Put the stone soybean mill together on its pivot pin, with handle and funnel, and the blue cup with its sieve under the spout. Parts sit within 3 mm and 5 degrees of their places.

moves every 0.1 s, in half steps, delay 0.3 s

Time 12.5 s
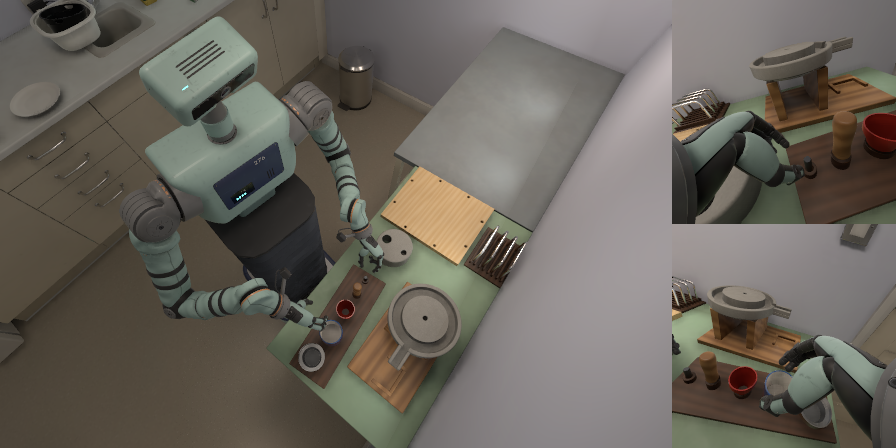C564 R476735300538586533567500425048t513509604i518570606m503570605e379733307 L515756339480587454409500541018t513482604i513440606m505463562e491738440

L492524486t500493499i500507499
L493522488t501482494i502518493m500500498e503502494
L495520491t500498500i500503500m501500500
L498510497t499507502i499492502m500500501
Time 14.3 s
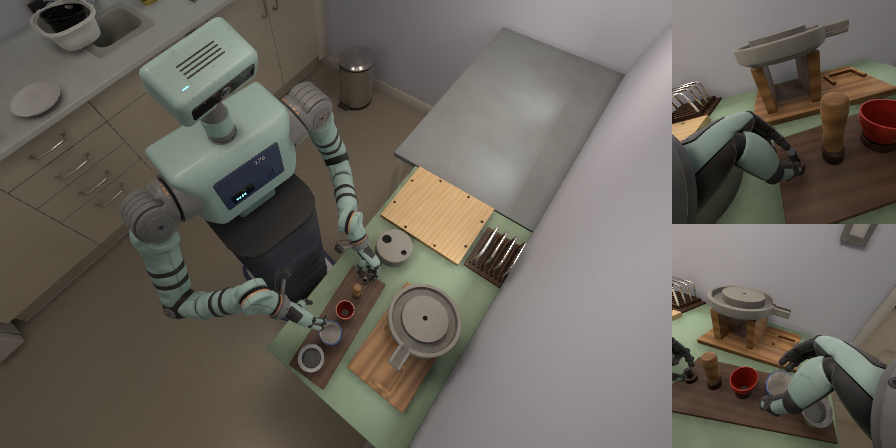C564 R476735300538586533567500425048t513509604i518570606m503570605e379733307 L513765334480587454408500540012t513478604i513444605m505463563e490739437

Lt500496500i500504500
Lt500496500i500504500
Lt500499500i500501500
Lt501496498i501504498m500500499
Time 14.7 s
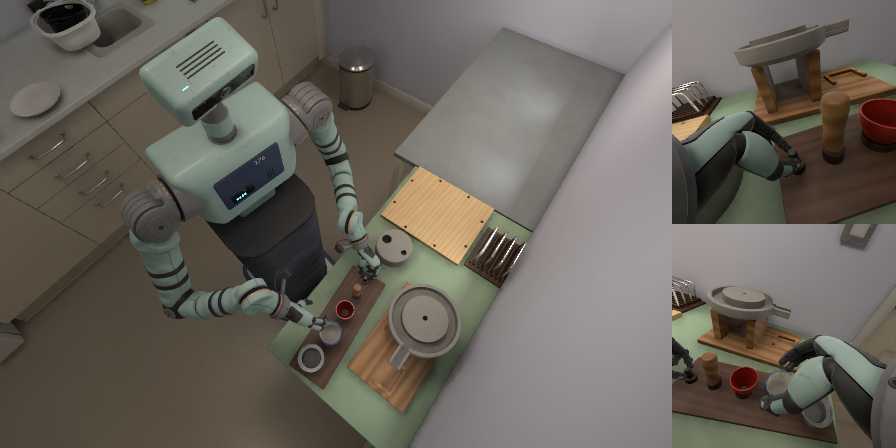C564 R476735300538586533567500425048t513509604i518570606m503570605e379733307 L513765334480587454408500540004t513472604i513448605m505463563e490739437

Lt500495498i501505498m500500497
Lt500493498i501506498
Lm500500497
Lm500500497
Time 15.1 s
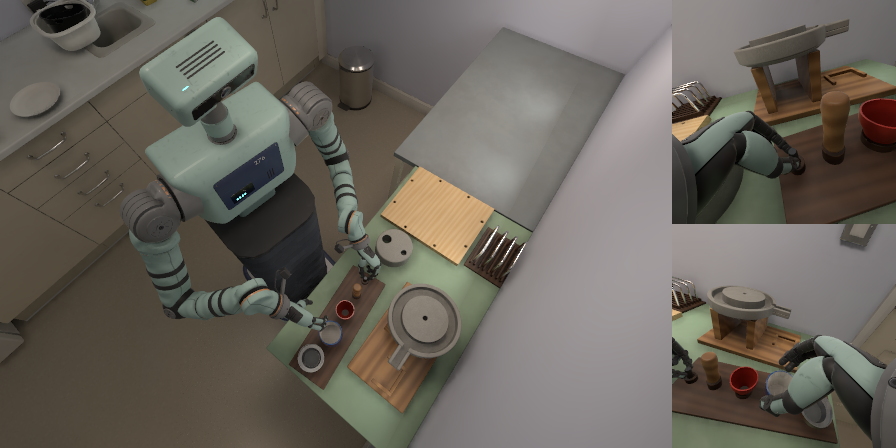C564 R476735300538586533567500425048t513509604i518570606m503570605e379733307 L513765334480587454408500540002t513471605i513450605m505463562e490739437

Li501506498
Lt501494498i501507498m500500497
hold
L498488501m500500497
L498472501t501493498
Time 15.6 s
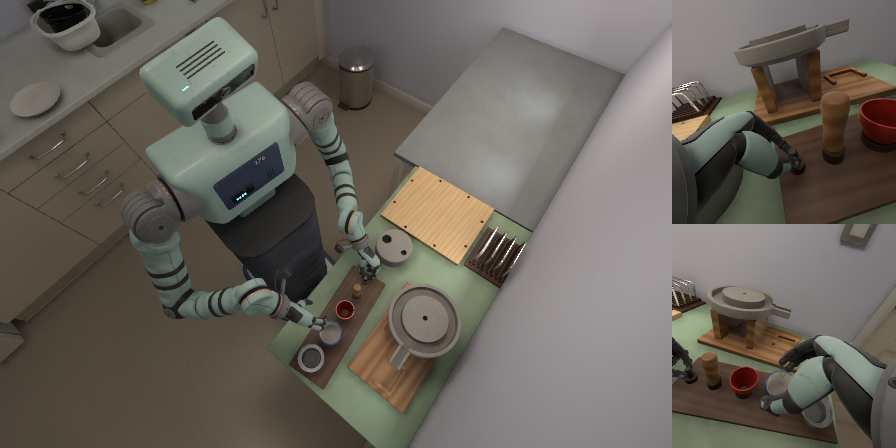C564 R476735300538586533567500425048t513509604i518570606m503570605e379733307 L513765334480587454408500540000t512470604i513451605m506463558e490739437

L500456500
L502444496m500499499
L509430488i501507498e511502466
L518414478e519502445
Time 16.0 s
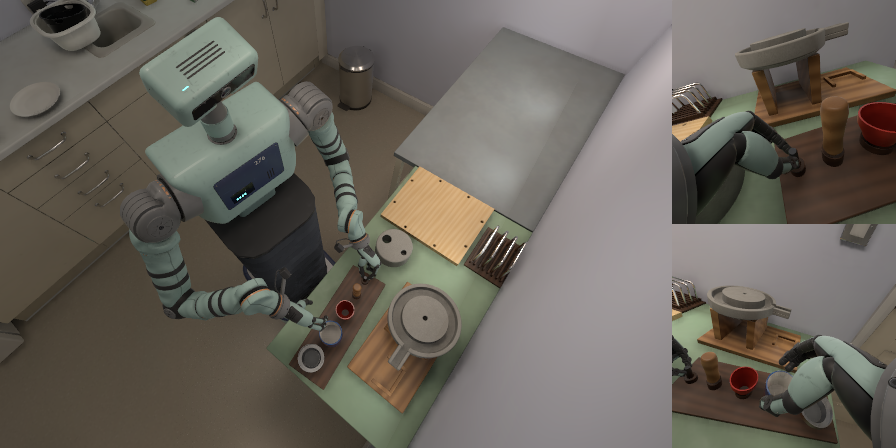C564 R476735300538586533567500425048t513509604i518570606m503570605e379733307 L513761334480587454408500540000t513470604i513451605m506463554e490739436

L526406469500498500500m500500499e522500425
L535406464t501492498i501508498e530494416
L540412457500498500500e556478417
L546420451e562470419
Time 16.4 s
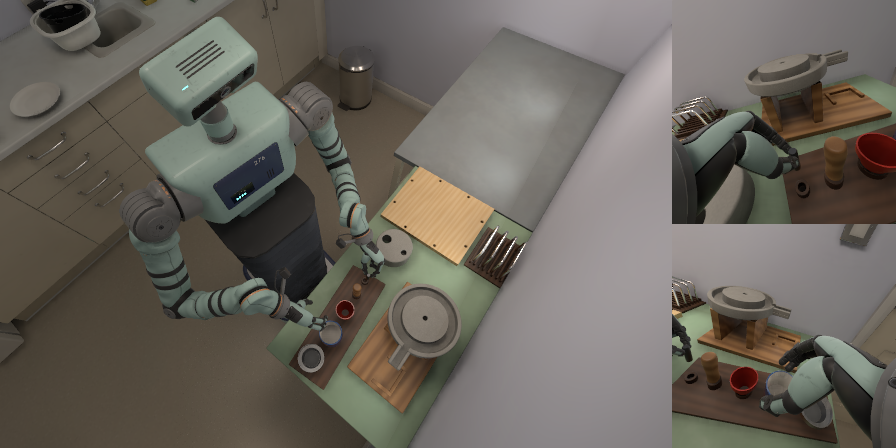C564 R476735300538586533567500425048t513509604i518570606m503570605e379733307 L517745330480587454408500540001t513470604i513451605m506462554e493739424

L554430446499498498500e552466417
L559440441499498498500e548460422
L565452436500496500500e548454431
L570464433
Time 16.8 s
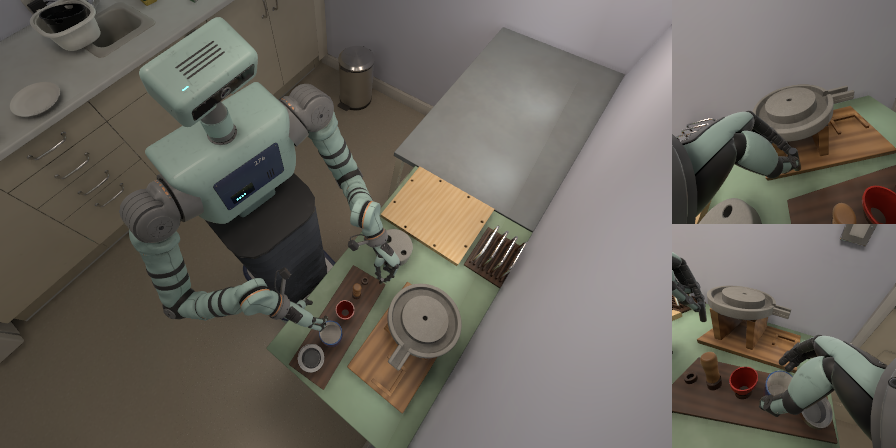C564 R476735300538586533567500425048t513509604i518570606m503570605e379733307 L526727320480587454408500539000t513470604i513451606m506462553e505733406

L569482435499498498500
L564500443
L550514455
L534522474
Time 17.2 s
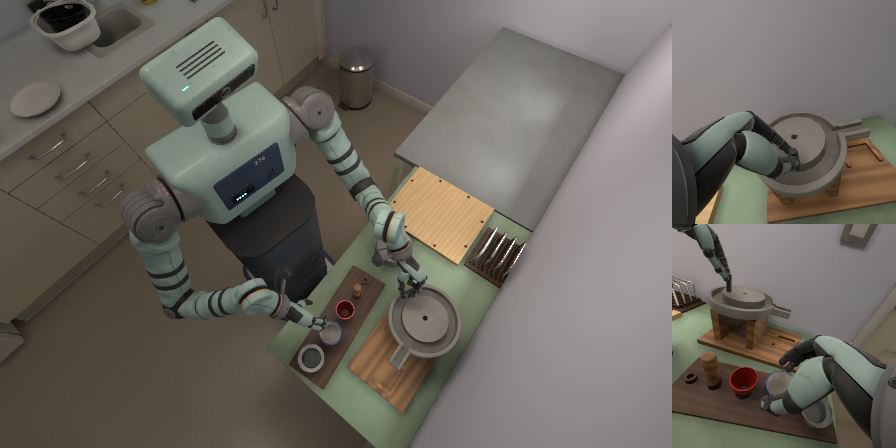C564 R476735300538586533567500425048t513509604i518570606m503570605e379733307 L539719307481587455407499537000t513470604i513451606m506462553e513725394

L516518488
hold
L499502503
L499500503
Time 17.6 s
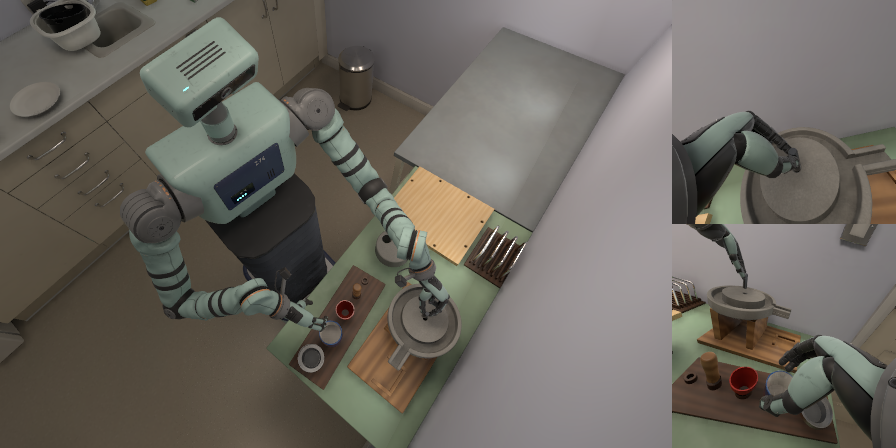C564 R476735300538586533567500425048t513509604i518570606m503570605e379733307 L551722296481587454407499537000t513470604i513451606m506462553e518719389

hold
hold
hold
L498502504496500498500
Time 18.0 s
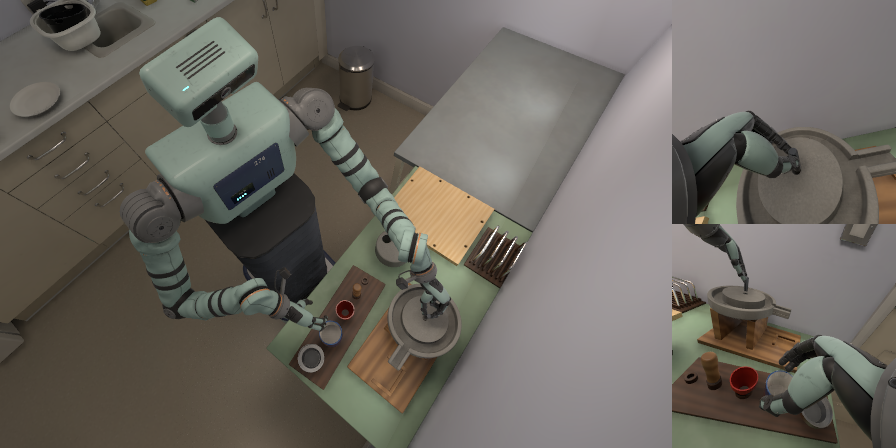C564 R476735300538586533567500425048t513509604i518570606m503570605e379733307 L551723296482587454407500537000t513470604i513451606m506462553e518719389

L499506505494500494500
L501508506493500492500
L500510504494500494500
L499514503496500498500
L499516503
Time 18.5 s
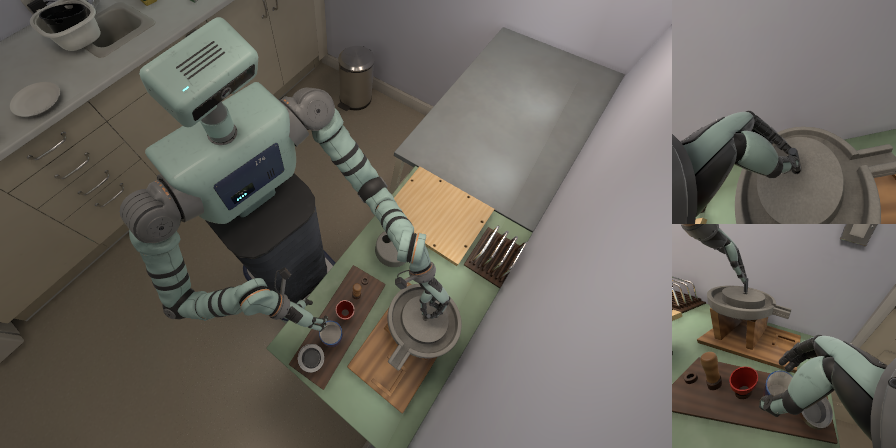C564 R476735300538586533567500425048t513509604i518570606m503570605e379733307 L551724296484586452407503537000t513470604i513451606m506462553e518721392

L499518503
L499516503
hold
L498500501
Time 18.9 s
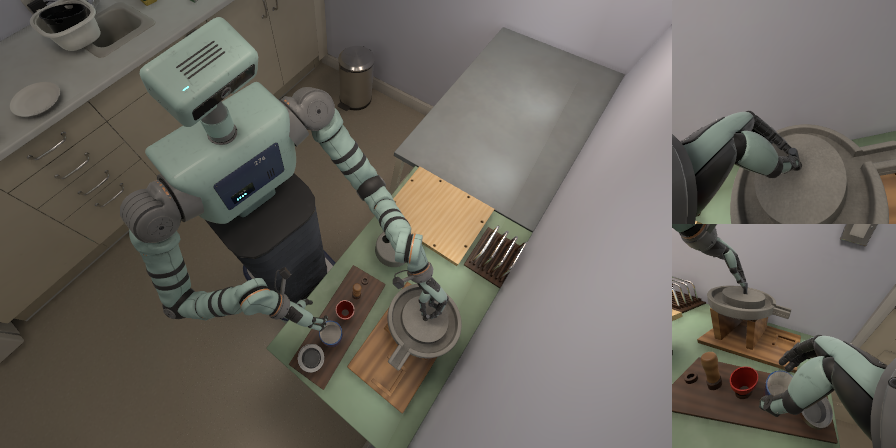C564 R476735300538586533567500425048t513509604i518570606m503570605e379733307 L551728297486585450407506537000t513470604i513451606m506462553e517722394

hold
hold
Lt501495498i501506498
L499498503t500498499i500502499
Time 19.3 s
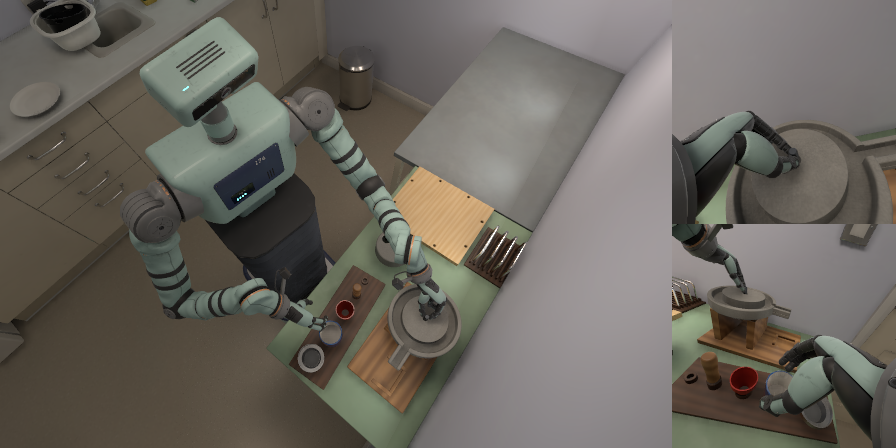C564 R476735300538586533567500425048t513509604i518570606m503570605e379733307 L551730297486585450407506536000t513470604i513451606m506462553e517722394

Lt500501500i500499500
Lt500501500i500499500
L498498501t500502500i500498500
Lt500502500i500498500
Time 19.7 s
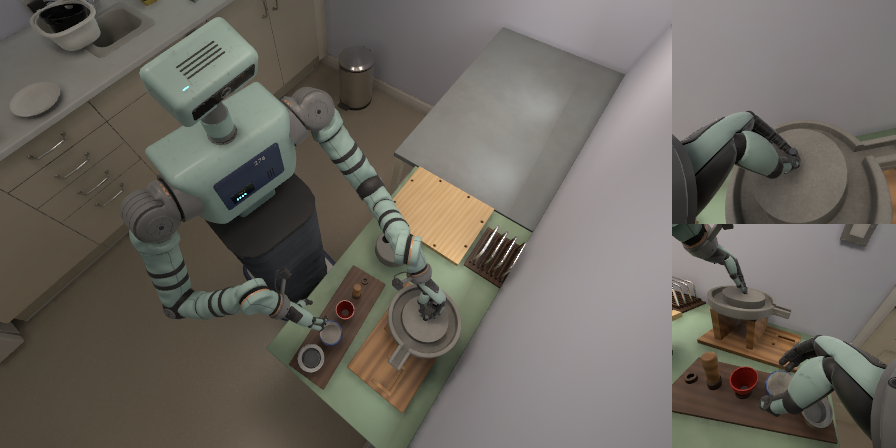C564 R476735300538586533567500425048t513509604i518570606m503570605e379733307 L551730297486585450407506537002t513470604i513450606m506462553e517723394

Lt500505500i499494500m500500501
Lt500510500i499490500m500500503
Lt500515500i500486500m500501504
L499496503t500517500i500484500m500501506
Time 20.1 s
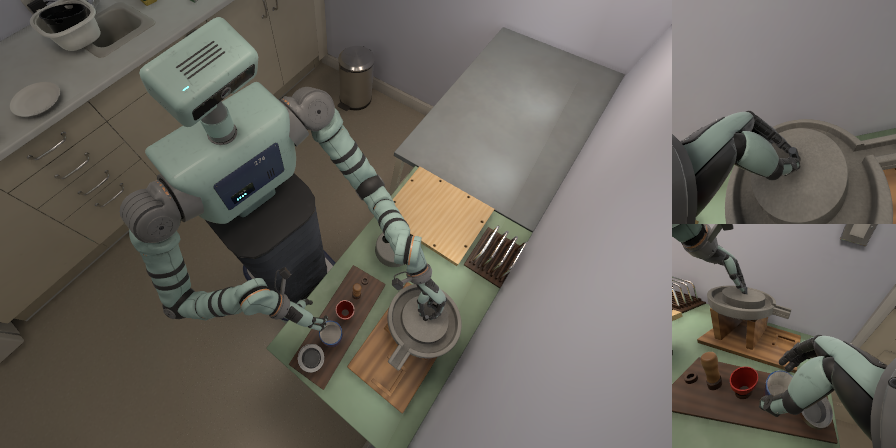C564 R476735300538586533567500425048t513509604i518570606m503570605e379733307 L551730297486585450407506536005t513473604i513448606m506462553e517723394

L500492504m500501506
L502480512
L503468521m500500503e512496509
L500462537502500499500
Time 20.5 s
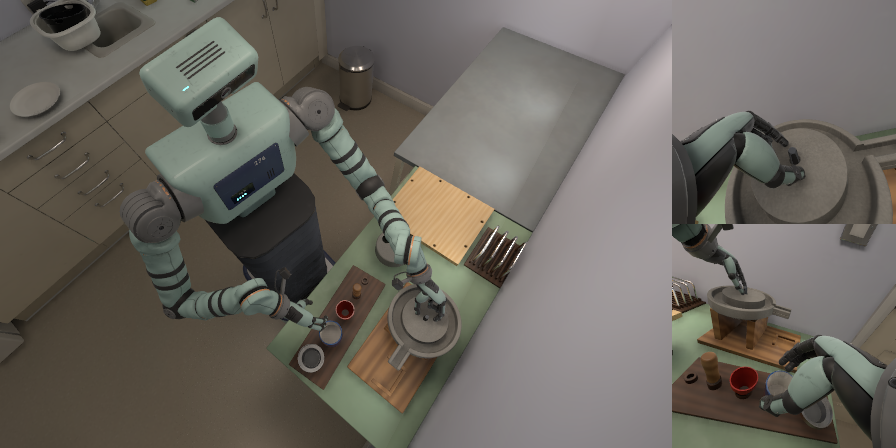C564 R476735300538586533567500425048t513509604i518570606m503570605e379733307 L551730297486585450407506537029t513489605i513431606m506463558e517723394

L498464554503502498500
L492480576509508495500
L483498592517512493500
L479514597522516490500
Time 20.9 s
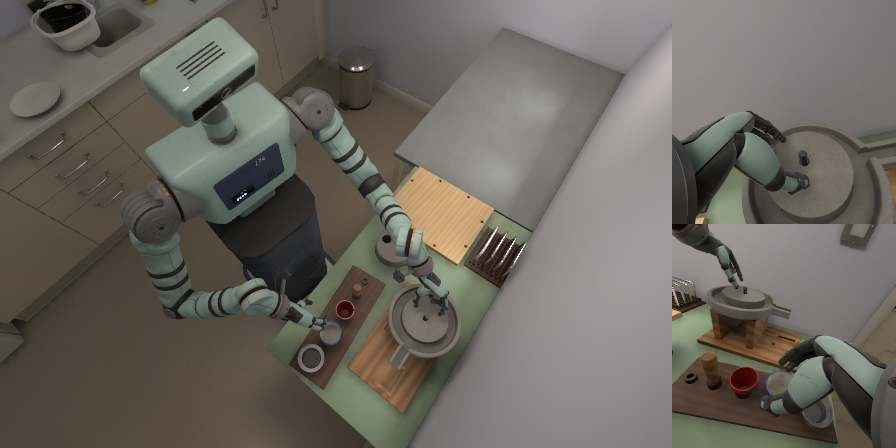C564 R476735300538586533567500425048t513509604i518570606m503570605e379733307 L552724303486586450407506537035t513493604i512428606m506464562e519723398

L480526594524518489500
L478536591526518490500
L476542587526516490500
L477548585525516488500e495504581
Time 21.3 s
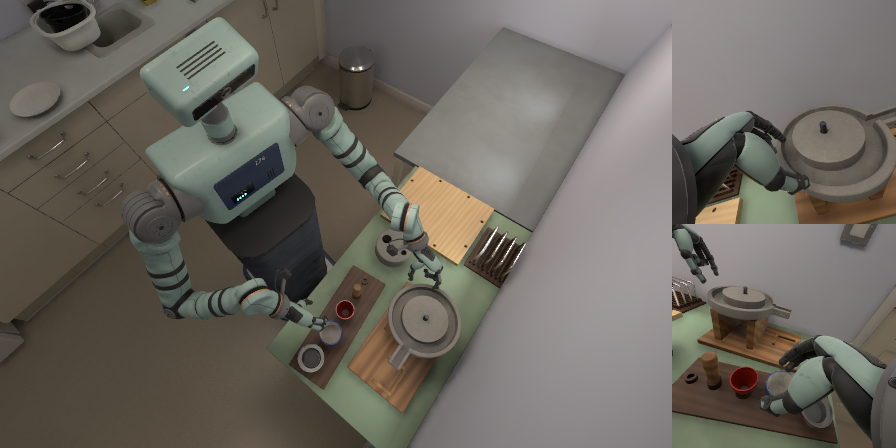C564 R476735301538586533567500425048t513509604i518570606m503570605e379733307 L549725322488592462412507546035t513493604i512428606m506464562e518727413

L479554581524518489500e494498582
L480560578525518491500
L480564574525518491500
L480564562520514491500
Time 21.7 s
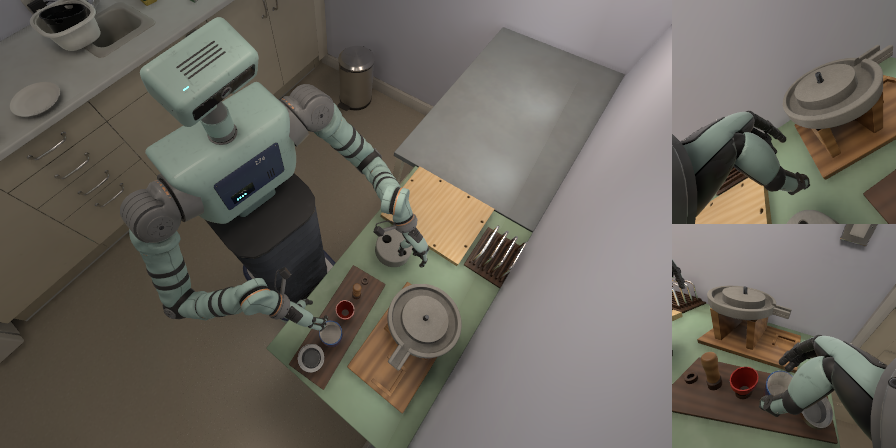C564 R476735300538586533567500425048t513509604i518570606m503570605e379733307 L544735342494598481419506558035t513493604i512428606m506464562e517728431

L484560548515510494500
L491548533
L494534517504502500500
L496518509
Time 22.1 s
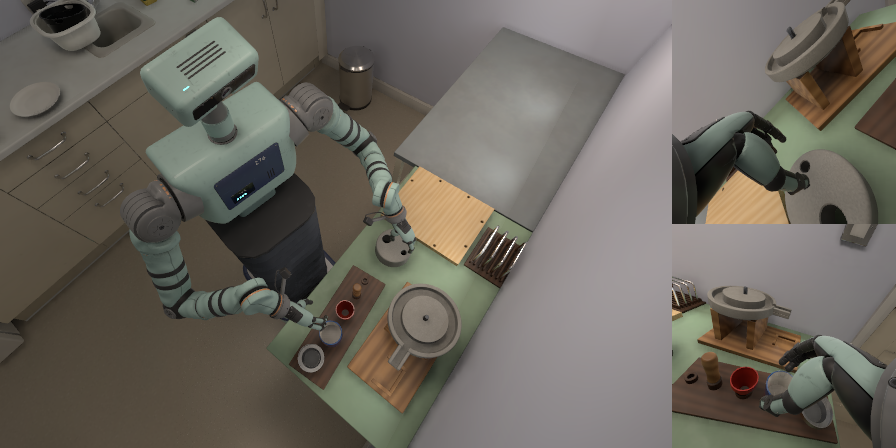C564 R476735301538586533567500425048t513509604i518570606m503570605e379733307 L541750357499600497426502568035t513493604i512428606m506464562e512728446

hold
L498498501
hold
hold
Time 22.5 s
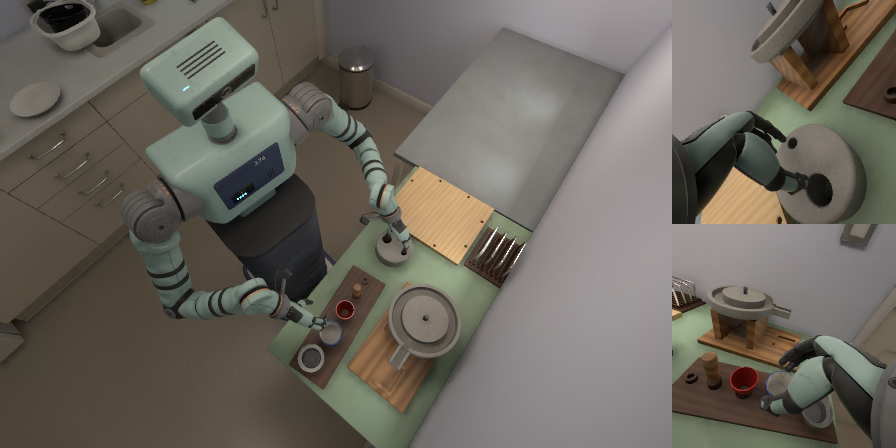C564 R476735300538586533567500425048t513509604i518570606m503570605e379733307 L540756361500600500427500569035t513493604i512428606m506464562e510728448

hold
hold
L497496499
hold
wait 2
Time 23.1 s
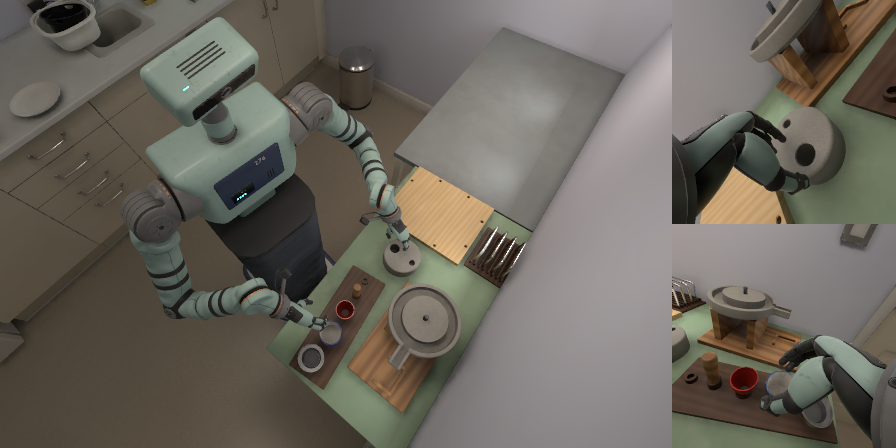C564 R476735301538586533567500425048t513509604i518570606m503570605e379733307 L540756360500600500427500569035t513493604i512428606m506464562e510728448

L506498487
L516496475499502498500
L521494468
L520494466
L515496473500502500500
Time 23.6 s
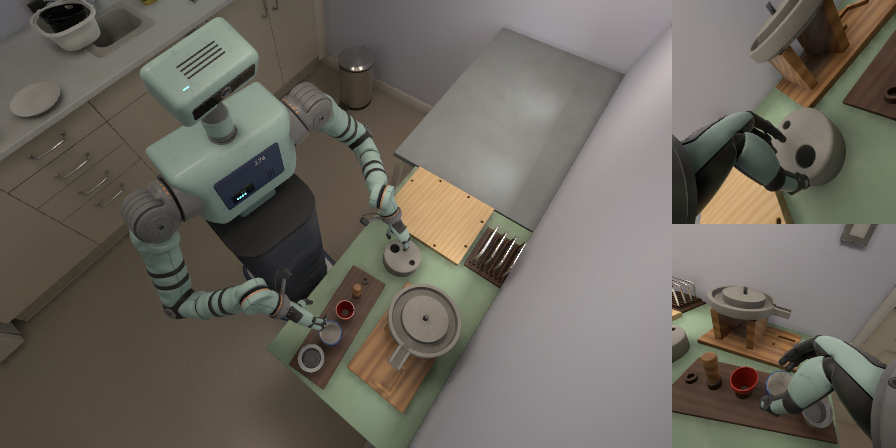C564 R476735301538586533567500425048t513509604i518570606m503570605e379733307 L541756358500600500428500569035t513493604i512428606m506464562e512728445

L510500485
L505500493
L499498498497500499500
L498496501
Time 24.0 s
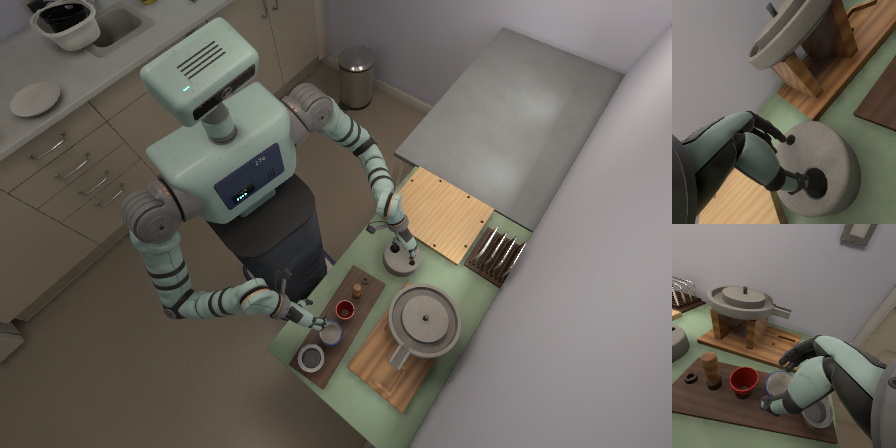C564 R477735300538586533567500425048t513509604i518570606m503570605e379733307 L545756352500600500429500570035t513493604i512428606m506464562e515728439

hold
hold
L499512503
L498528504503500501500
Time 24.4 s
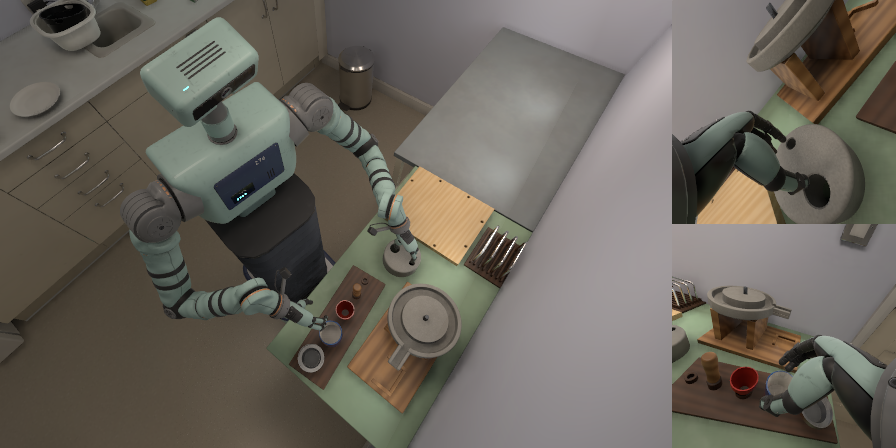C564 R476735301538586533567500425048t513509604i518570606m503570605e379733307 L545757351500600499429501570035t513493604i512428606m506464562e515728439

L497530502
L498526501
L498522501
L498518501
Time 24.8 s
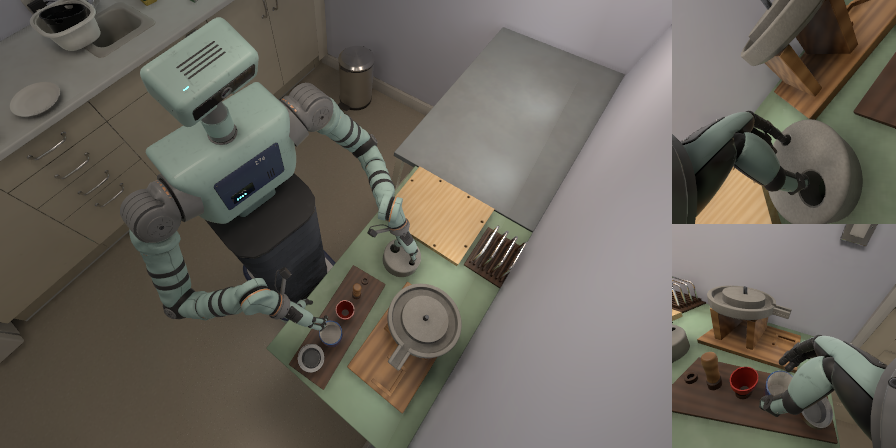C564 R476735300538586533567500425048t513509604i518570606m503570605e379733307 L545761352500600500429500570035t513493604i512428606m506464562e514728440

L498510501
hold
hold
hold
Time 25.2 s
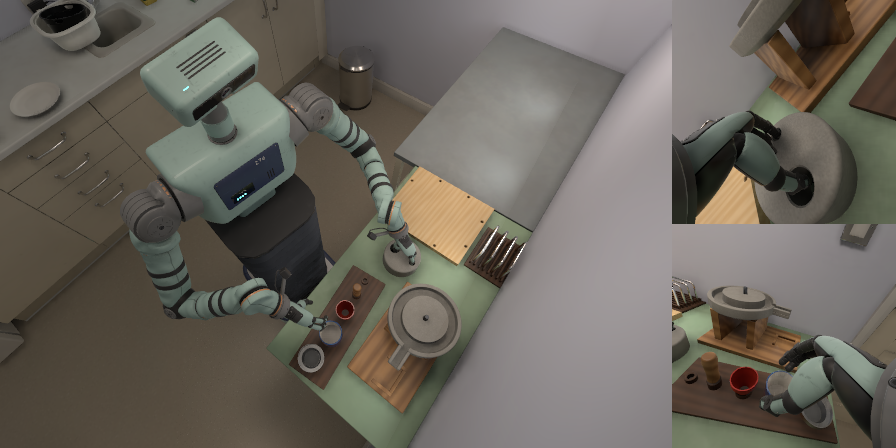C564 R476735300538586533567500425048t513509604i518570606m503570605e379733307 L545766352500600501429500570035t513493604i512428606m506464562e513729440

Lt500494500i500503500
L498498501
Li500504500
Lt500496500i500498500
Lt500496500
Lt501494499i501507499
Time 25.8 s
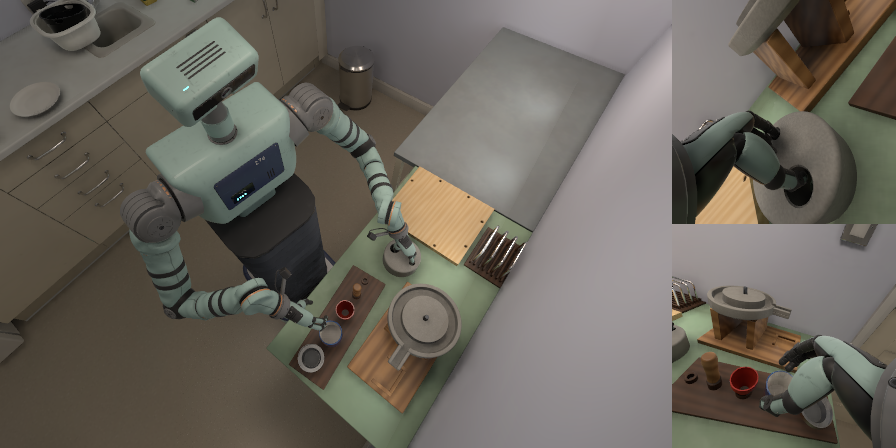C564 R476735300538586533567500425048t513509604i518570606m503570605e379733307 L545766352500600501429500570029t513488605i512428606m506464562e513729440

Lt501478495i502524496m500500498
Lt503465488i504537489m500500497
Lt504462485i505540487
Lt504460483i505541485m500500497
L498496501i506541485m500500497
Lt505460483
Lm500500497
L497494499
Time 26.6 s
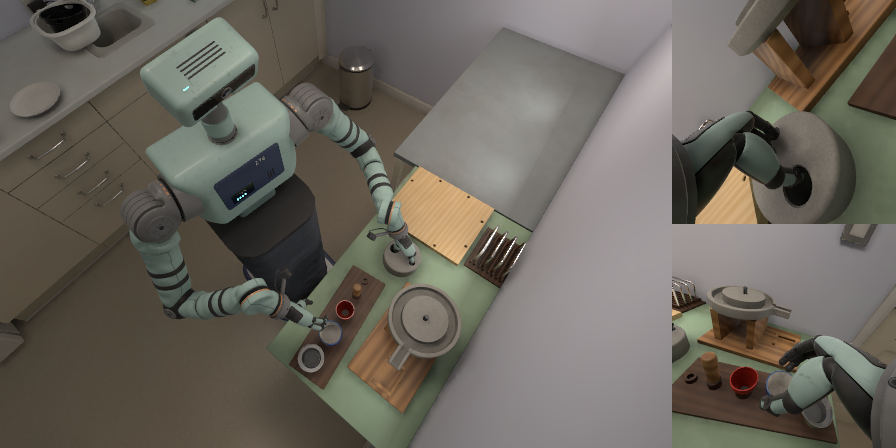C564 R476735300538586533567500425048t513509604i518570606m503570605e379733307 L545766352500600501429500570025t513485604i513431605m506464559e512729440

L497490499
L497482499m500500498
L497472499
L497458499
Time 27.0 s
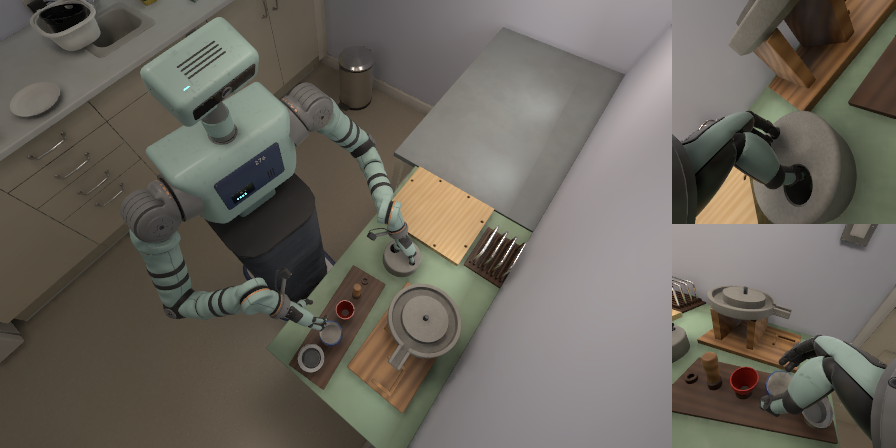C564 R477735301537586533567500425048t513509604i518570606m503570605e379733307 L545766352500600501429499570025t513485604i513431605m506463555e512729440

L496448498497502499500m500499499
L494440494499508498500
L494424490500512500500
L495420487500518500500e538476490
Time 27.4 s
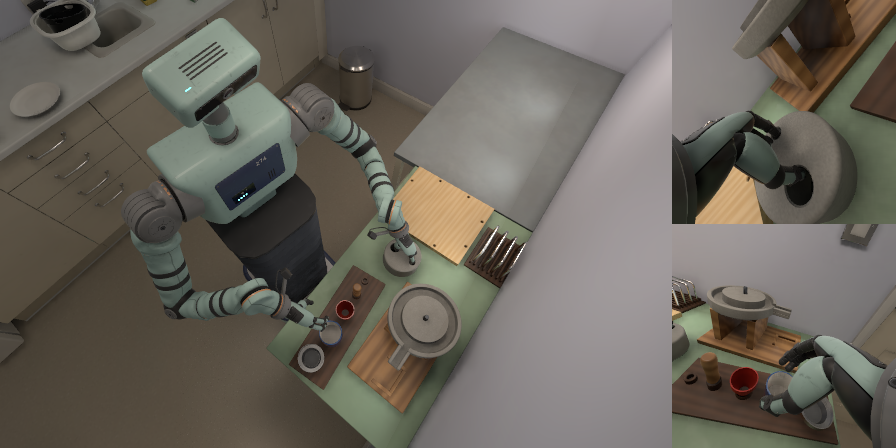C564 R477735300537587533567500425048t513509604i518570606m503570605e379733307 L545762351500600500429499570025t513485604i514431605m506463554e513728440

L494426485500524500500e542470490
L493432483500528500500e542470490
L492432482500530500500e540470486
L494434481500530500500e540468482
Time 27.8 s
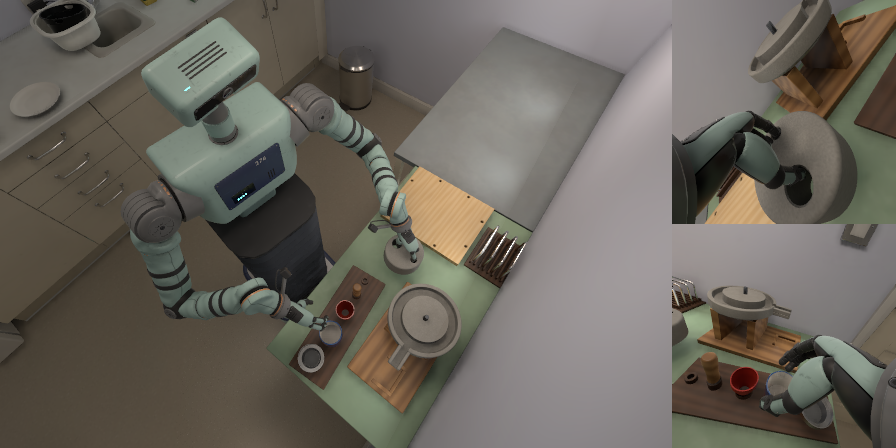C564 R477735300537587533567500425048t513509604i518570606m503570605e379733307 L545750349500600500435500576026t513485604i514431605m506463553e518726438

L494436478500530500500e539468480
L493436476500530500500e539468476
L494436473500530500500e540466473
L495438471500530500500e535466469
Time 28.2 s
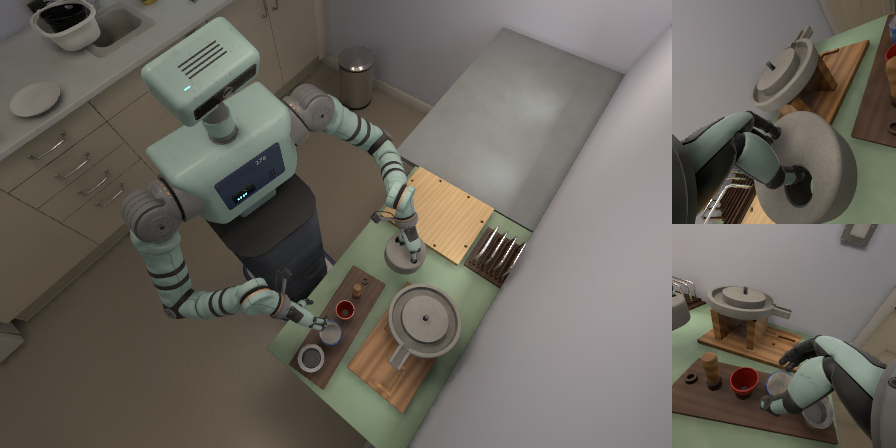C564 R477735301537587533567500425048t513509604i518570606m503570605e379732307 L544737345500600500456500590026t513485604i514431605m506462553e528718434

L497440470500530500500e531468466
L496442468498530501500e528468461
L495444466498530501500e526470457
L495444464500528500500e524468454
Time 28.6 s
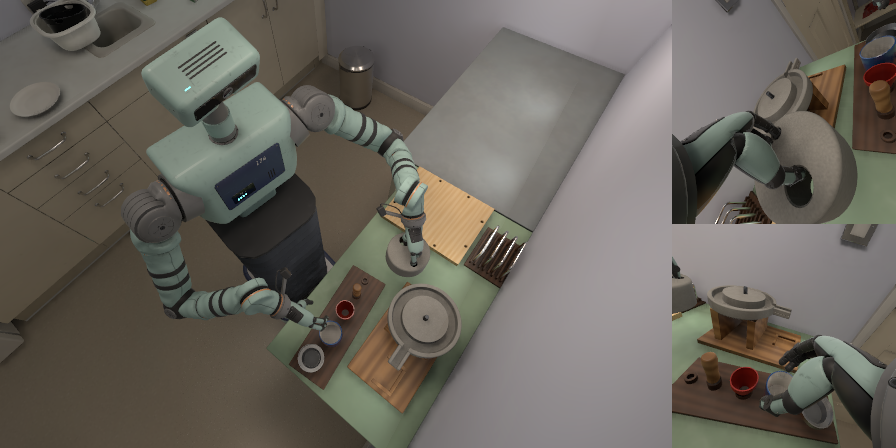C564 R477735300537587533567500425048t513509604i518570606m503570605e379732307 L543726339500600500478500598026t513485604i514431605m506462553e535711427

L498448460500528500500e520468450
L500452459500530500500e516470447
L499454457500530500500e511470443
L501458453499530498500e508470440
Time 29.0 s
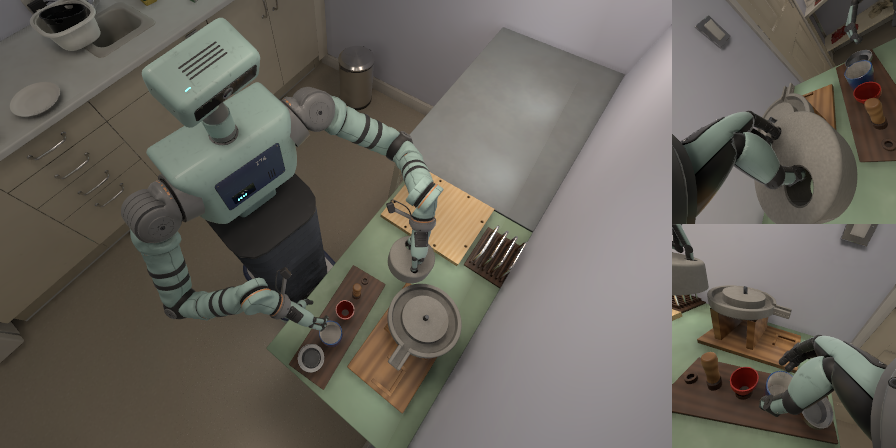C564 R477735300537587533567500425048t513509604i518570606m503570605e379733307 L543717331500600500501500600026t513485604i514431605m506462553e540705417

L502462451499530498500t506459483e504470438
L504468450500528500500e498472436
L504472450500528500500e493472435
L505478451499528498500e489472437
